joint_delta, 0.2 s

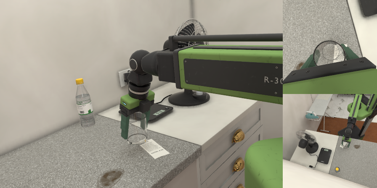R joints -42 46 0 -72 0, 530 431 73, 23 21 -95, 66 -75 -1, 79. Torso joints 716. Camera -302 375 462, 95 2 -30, -2 -99 -12

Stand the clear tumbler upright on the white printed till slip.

R529464498496495488
